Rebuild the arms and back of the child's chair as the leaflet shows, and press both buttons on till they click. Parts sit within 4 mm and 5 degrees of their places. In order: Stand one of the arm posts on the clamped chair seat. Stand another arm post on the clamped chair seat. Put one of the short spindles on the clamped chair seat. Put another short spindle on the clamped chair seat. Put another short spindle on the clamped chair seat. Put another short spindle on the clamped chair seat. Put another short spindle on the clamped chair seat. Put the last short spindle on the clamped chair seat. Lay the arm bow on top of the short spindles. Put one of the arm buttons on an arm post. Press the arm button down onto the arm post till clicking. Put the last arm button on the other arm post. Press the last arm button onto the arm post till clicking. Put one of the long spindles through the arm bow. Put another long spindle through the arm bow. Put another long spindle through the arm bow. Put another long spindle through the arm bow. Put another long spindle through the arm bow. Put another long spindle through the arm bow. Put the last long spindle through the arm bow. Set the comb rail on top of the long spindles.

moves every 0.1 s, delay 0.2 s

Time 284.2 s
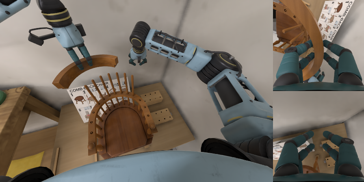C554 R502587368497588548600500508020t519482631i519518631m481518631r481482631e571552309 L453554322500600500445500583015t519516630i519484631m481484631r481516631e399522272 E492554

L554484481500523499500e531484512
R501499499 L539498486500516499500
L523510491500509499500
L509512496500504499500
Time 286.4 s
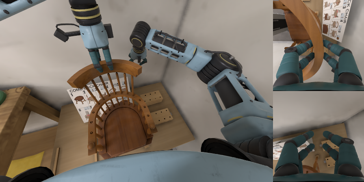C554 R502586368496588548600500508020t519482631i519518631m481518631r481482631e571552309 L472553315501600499471502596015t519516630i519484631m481484631r481516631e408518277 E492554

L500507499
L500507499
L500506499
L500506498
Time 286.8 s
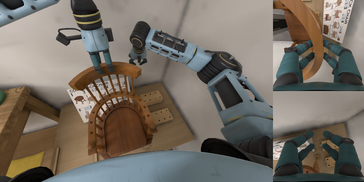C554 R502586368496588548600500508020t519482631i519518631m481518631r481482631e571552309 L471555315501600498471502596015t519516630i519484631m481484631r481516631e407519277 E492554

L500506498
L500506498
L500504499
hold
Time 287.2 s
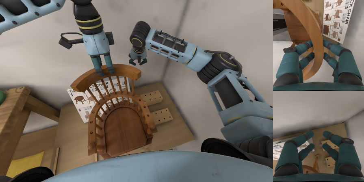C554 R502586368496588548600500508020t519482631i519518631m481518631r481482631e571552309 L471558315501600498471502596015t519516630i519484631m481484631r481516631e407520277 E492554

hold
Rt500498500i500502500m500502500r500498500 L501500499t499479490i501536477m501535478r501466481
Rt500486500i500514500m500514500r500486500 L501501499t500489496i500519492m500518492r500483493
Rt500481500i500520500m500520500r500480500 Lt500501500i500499500m500499500r500501500
Rr500483500 Lt500502500i500497500m500498500r500502500
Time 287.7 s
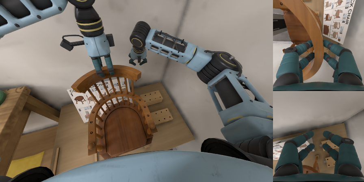C554 R502586368496588548600500508022t519481631i519519631m481519631r481481631e571552309 L471558315501600498471502596015t518516630i519484631m481484631r481516631e407521278 E492554

Rt500491500i500510500 Lt500504500i500496500m500496500r500504500
Lt500508500i500492500m500492500r500508500
Lt500509501i500492500m500491500r500508500
Lt500505501i500494500m500494500r500506500
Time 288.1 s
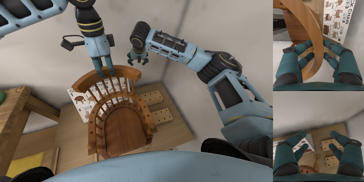C554 R502587368496588548600500508058t519463631i519537631m481537631r481463631e571552309 L471559315501600498471502596023t519519630i519480631m481481631r481519631e407521278 E492554

L500499498r500502500
hold
hold
L500494499
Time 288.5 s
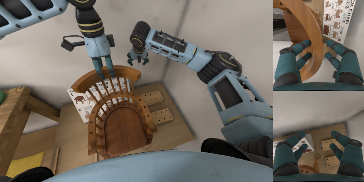C554 R502586368496588548600500508059t519462631i519537631m481538631r481462631e571552309 L471559315501600498471502596036t519526631i519474631m481474631r481526631e407521278 E492554

L500486499e504492498
L500473499
L500461499t500502500i500499500m500499500r500501500
L500450498t500512500i500488500m500488500r500512500e514475493
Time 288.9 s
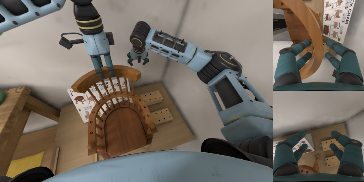C554 R502586368496588548600500508059t519462631i519537631m481538631r481462631e571552308 L471555315501600498470502596036t519526631i519474631m481474631r481526631e408519277 E492554

L500444498t500512500e518464487
L501442498e521462484
L501444498e523467486
L501453498e521473488
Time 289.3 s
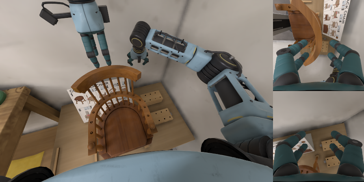C554 R502587368497588548600500508059t519462631i519537631m481538631r481462631e571552309 L471538315501600498471502596057t519537631i519464631m481464631r481536631e413509273 E492554

L500464499e518480490
L500477499
hold
hold
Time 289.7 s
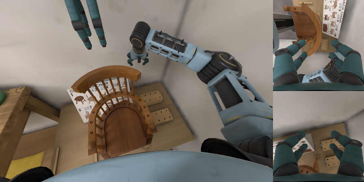C554 R502587368496588548600500508059t519462631i519537631m481538631r481462631e571552309 L471525315501600498471503596059t519538631i519462631m481462631r481537631e418501270 E492554

hold
hold
hold
hold
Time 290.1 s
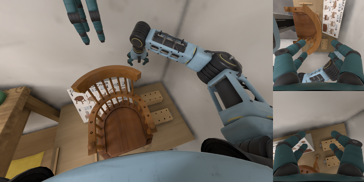C554 R502587368496588548600500508059t519462631i519537631m481538631r481462631e571552309 L471524315501600498471502596059t519538631i519462631m481462631r481538631e419501270 E492554

hold
hold
hold
hold
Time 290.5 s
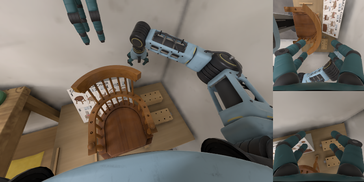C554 R502587368496588548600500508059t519462631i519537631m481538631r481462631e571552309 L471524315501600498471502596059t519538631i519462631m481462631r481538631e419501270 E492554

hold
hold
hold
hold
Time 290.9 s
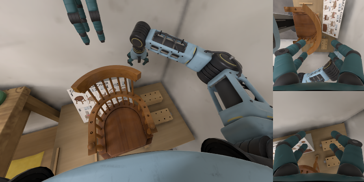C554 R502587368496588548600500508059t519462631i519537631m481538631r481462631e571552309 L471524315501600498471502596059t519538631i519462631m481462631r481538631e419501270 E492554

done
